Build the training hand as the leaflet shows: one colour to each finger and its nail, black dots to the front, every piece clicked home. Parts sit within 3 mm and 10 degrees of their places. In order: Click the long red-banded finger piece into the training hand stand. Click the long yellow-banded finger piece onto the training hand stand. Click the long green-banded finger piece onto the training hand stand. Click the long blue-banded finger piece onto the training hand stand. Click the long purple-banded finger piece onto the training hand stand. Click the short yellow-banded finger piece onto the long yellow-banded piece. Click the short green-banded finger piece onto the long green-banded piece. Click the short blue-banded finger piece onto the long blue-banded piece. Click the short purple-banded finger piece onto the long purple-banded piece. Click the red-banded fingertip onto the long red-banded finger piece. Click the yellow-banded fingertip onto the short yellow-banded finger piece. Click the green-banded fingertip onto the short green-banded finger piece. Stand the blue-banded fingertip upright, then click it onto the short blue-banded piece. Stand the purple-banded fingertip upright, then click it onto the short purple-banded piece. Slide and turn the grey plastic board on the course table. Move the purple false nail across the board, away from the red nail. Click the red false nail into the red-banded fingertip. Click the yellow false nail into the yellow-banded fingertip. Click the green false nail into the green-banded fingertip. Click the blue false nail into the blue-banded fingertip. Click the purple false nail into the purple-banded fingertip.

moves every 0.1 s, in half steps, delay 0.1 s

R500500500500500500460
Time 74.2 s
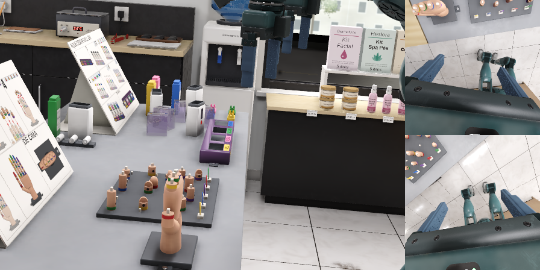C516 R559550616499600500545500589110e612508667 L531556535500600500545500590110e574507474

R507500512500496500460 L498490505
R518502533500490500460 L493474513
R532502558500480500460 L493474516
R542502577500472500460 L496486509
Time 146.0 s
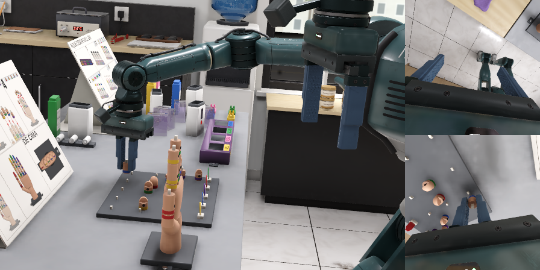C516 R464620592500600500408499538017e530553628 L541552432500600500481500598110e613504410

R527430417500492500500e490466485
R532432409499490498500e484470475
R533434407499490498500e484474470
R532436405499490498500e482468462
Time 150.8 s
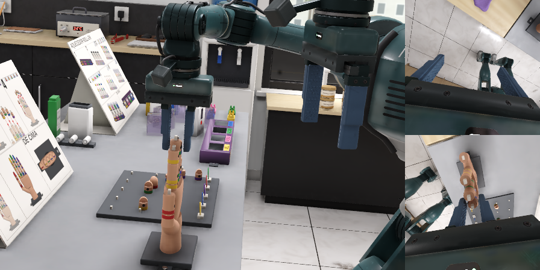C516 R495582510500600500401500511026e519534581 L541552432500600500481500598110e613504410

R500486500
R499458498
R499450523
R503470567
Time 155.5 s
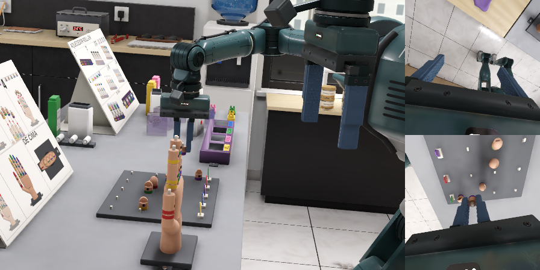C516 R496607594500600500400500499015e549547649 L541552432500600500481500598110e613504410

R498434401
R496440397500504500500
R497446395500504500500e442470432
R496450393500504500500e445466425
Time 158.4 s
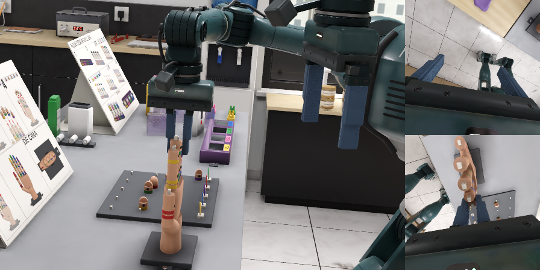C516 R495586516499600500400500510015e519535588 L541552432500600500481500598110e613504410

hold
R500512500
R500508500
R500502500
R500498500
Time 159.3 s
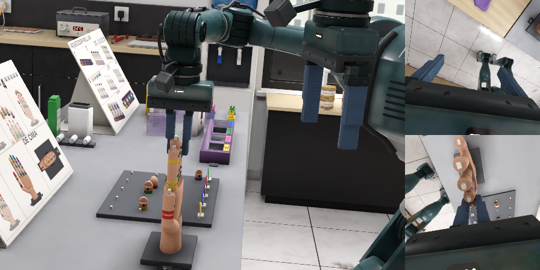C516 R495586516500600500400500510015e519536588 L541552432500600500481500598110e613504410

hold
hold
R500486500
R500460504
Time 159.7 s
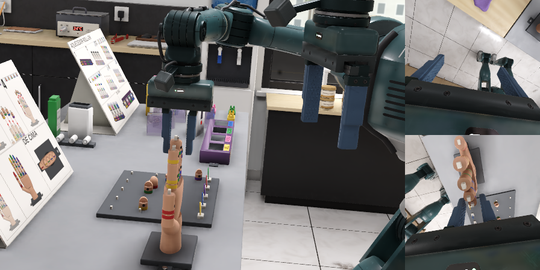C516 R495585516500600500400500510029e519535588 L541552432500600500481500598110e613504410

R494454531500486500500
R486474569500462500500
R480504597500438500500e509504582
R478526606499420498500
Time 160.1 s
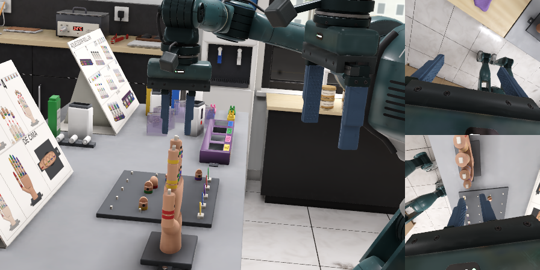C516 R493579526500600500400500491029e519533593 L541552431500600501481499598110e613504410

R480540600499412498500
R482548592500410500500
R483548585500410500500
R485548581500410500500e520526557
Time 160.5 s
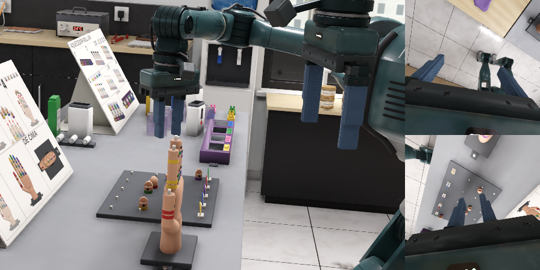C516 R488588547500600499425499433029e522539612 L541552432500600501481499598110e613504410

R484550579500410500500e523522554
R484556579500408500500e527520554
R485562581500408500500
R483564585500410500500
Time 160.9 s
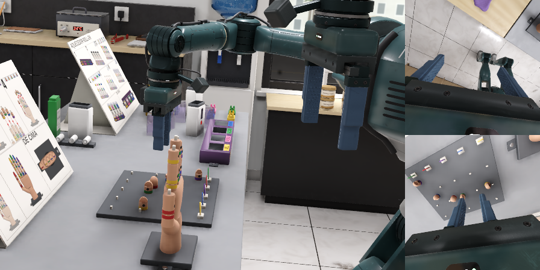C516 R485599564500600500483500402029e527544624 L541552432500600501481500598110e613504410

R483568582500418500500
R484570575500432500500
R489562559500452500500
R493552538500474500500
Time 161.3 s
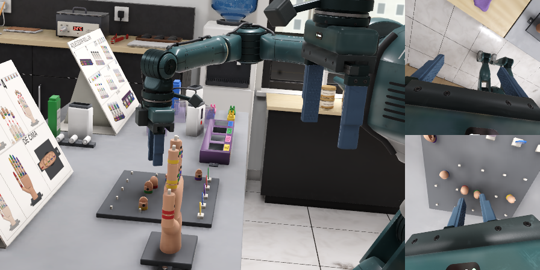C516 R481613580500600500537500407029e533550633 L541552432500600500481500598110e613505410

R497536520500490500500
hold
hold
hold
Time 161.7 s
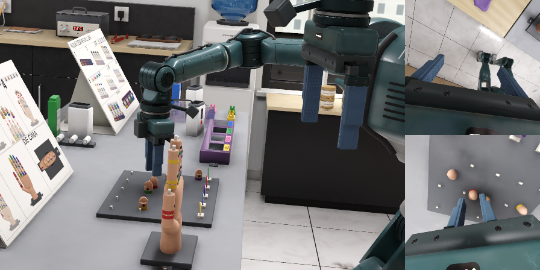C516 R480619584500600500544500410029e535553635 L541552432500600500481500598110e613505410

hold
R501514497500502500500
R501528497500504500500e498502496
R502534499
R502526499
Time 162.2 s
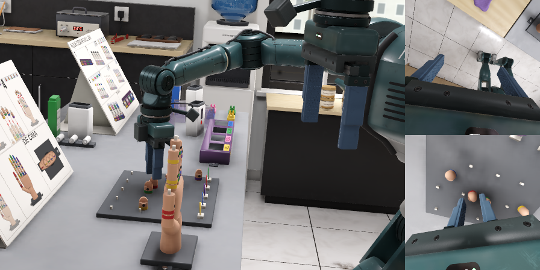C516 R480622584500600500542500409029e535554635 L541552432500600500481500598110e613504410

R502516499
hold
hold
R500500500500500500471
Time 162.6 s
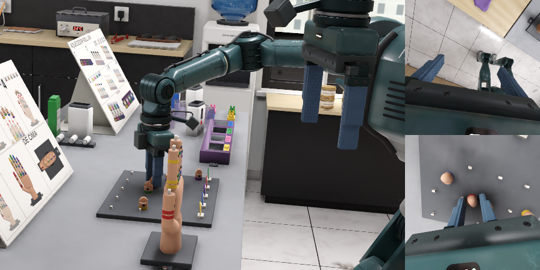C516 R481626584500600500542500409029e534555634 L541552432500600500481500598110e613504410

hold
hold
hold
R500496500
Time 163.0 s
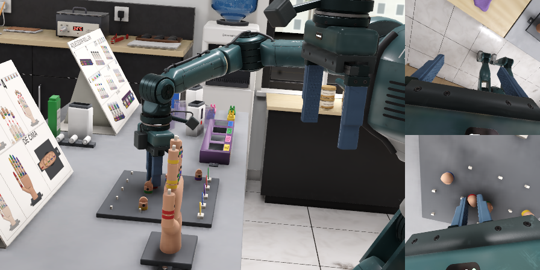C516 R481626584500600500542500409019e534555634 L541552432500600500481500598110e613504410

R499472498
R499446494500502500500
R502426471500516500500
R507416446500532500500
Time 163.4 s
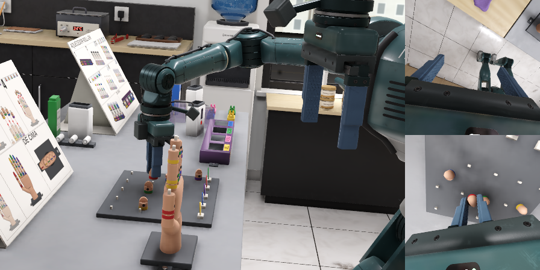C516 R481618583500600500540500408019e534553634 L541552432500600500481500598110e613504410

R508414423502548499500
R511418412502564499500e466464450 Le502500499
R511422407500576500500e467460445
R510426406501584502500
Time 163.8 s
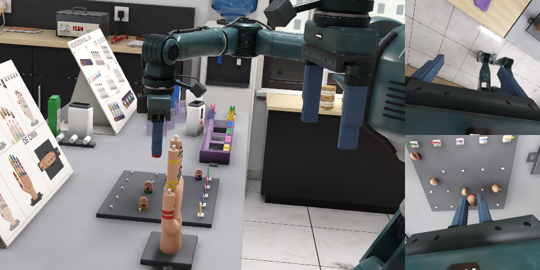C516 R483600566500600500502500400019e529547627 L541552432500600500481500598110e613504410

R510430406500588500500
R511434407500590500500
R510440410500590500500
R510442410500590500500
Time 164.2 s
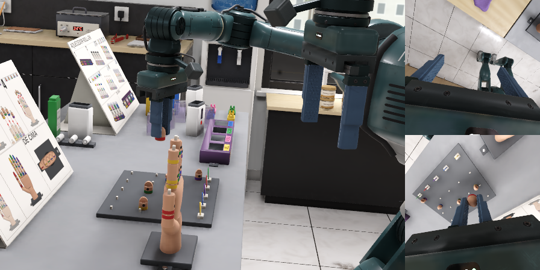C516 R486584544500600500435500424019e522538609 L541552432500600500481500598110e613505410

R511444407500590500500e484458417
R511448407501590502500
R510452401501590502500
R511456396500588500500
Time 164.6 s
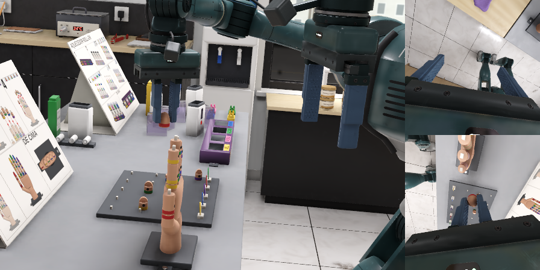C516 R488574526500600501404500472019e520531596 L541552432500600500481500598110e613504410

R512460389498586501500
R513472386499582503500e519476385
R515504389501574502500e524494391
R511536400501564502500e525512400
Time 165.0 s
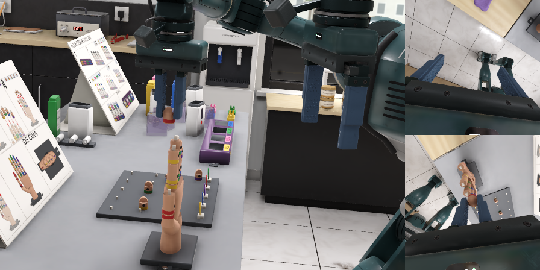C516 R491567503500600500406500533019e522526573 L541552432500600500481500598110e613504410

R506568435498542501500
R502580471498522501500
R499572494498510501500
R500552500
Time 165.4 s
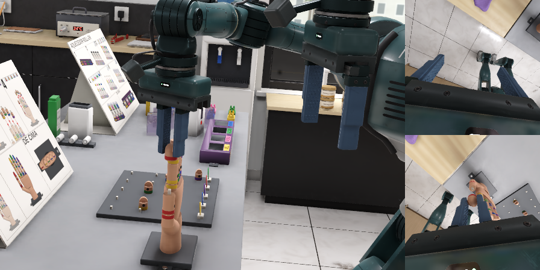C516 R493581491500600500418500557019e525532559 L541552432500600500481500598110e613504410

R500528500
hold
hold
hold
R499516503500498500500
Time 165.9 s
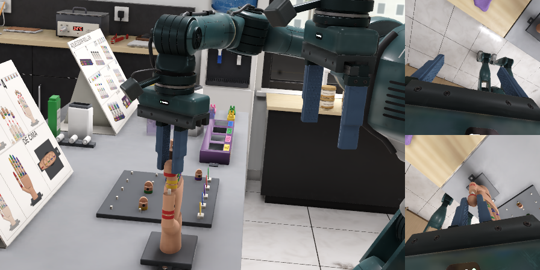C516 R493586491500600500418500558019e524535559 L541552432500600500481500598110e613504410

R500532504
R500532504
R501518502
R502512499
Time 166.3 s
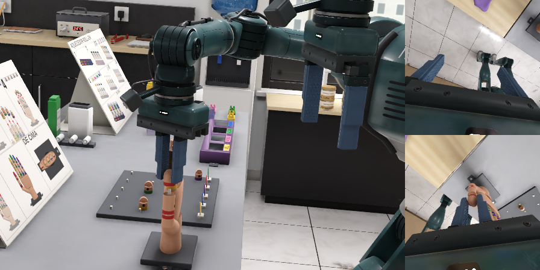C516 R493591491500600500418500557019e523538561 L541552432500600500481500598110e613504410

R502512499
R500514500
R498516501
R498520501
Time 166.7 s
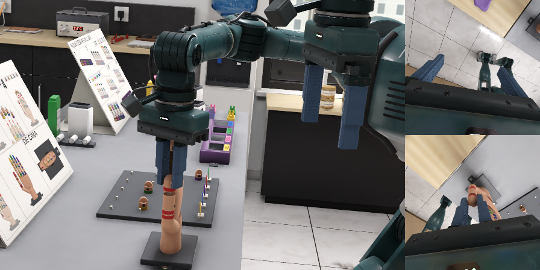C516 R493593491499600499418500557019e523539561 L541552432500600500481500598110e613504410

R498522501
R498522501
hold
R498510501
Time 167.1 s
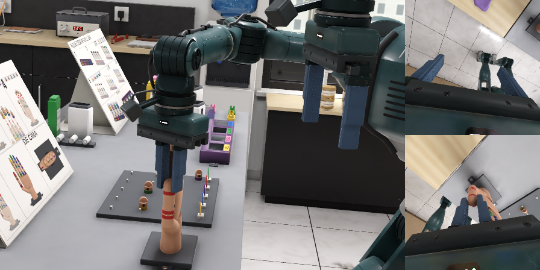C516 R493594491499600499418500557019e523540561 L541552432500600500481500598110e613504410

R498504501e501494497
R498500501
R498496501
hold
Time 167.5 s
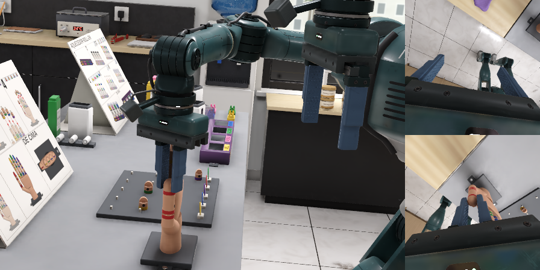C516 R493594491500600500418500557019e523539560 L541552432500600500481500598110e613504410

hold
R500500500500500500500
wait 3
R500500500500500500512
hold
hold
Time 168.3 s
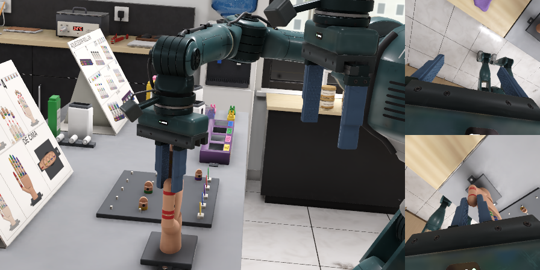C516 R493594491500600500418500557024e523539560 L541552432500600500481500598110e613504410

hold
R500490500
R500462500
R499432503
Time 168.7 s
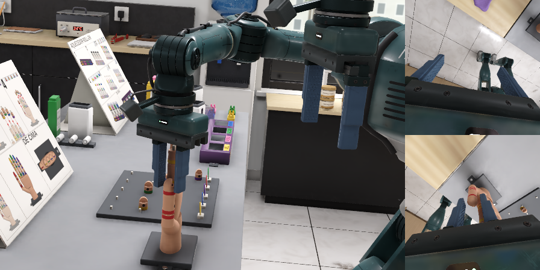C516 R493593491500600500418500557031e523539560 L541552432500600500481500598110e613504410

R498410508500504500500
R494406526500510500500
R486422558500518500500e495458549
R477452588500524500500e487470580
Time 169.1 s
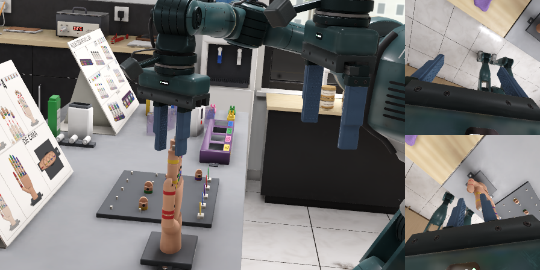C516 R492576494500600500420500560031e524531562 L541552431500600501481499598110e613504410

R474490606502530499500e484488595
R472522611502536499500e486504603
R473542608500538500500
R475554605500540500500
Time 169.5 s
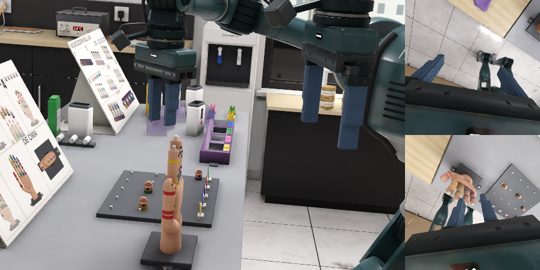C516 R487572514500600500435500576031e521527581 L541552432500600501481499598110e613504410

R478564597502540499500
R479574591502538499500
R480580584500536500500e508530569
R482588576500534500500
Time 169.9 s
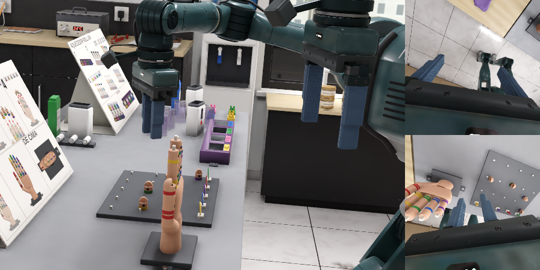C516 R481585535500600500459500591031e520534600 L541552432500600501481499598110e613504410

R486596565500530500500
R488598550500522500500
R493594529500512500500
R498580513500506500500
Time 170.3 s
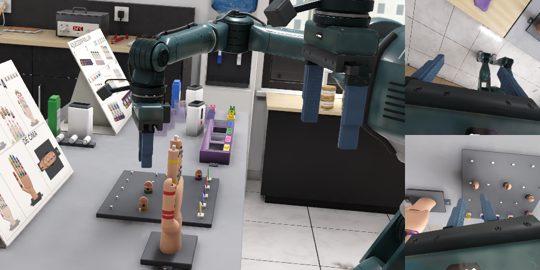C516 R478605549500600500480500598031e522543610 L541552432500600500481500598110e613505410

R500562504e495520496
R500540500e497510495
Re500506496
R500504500
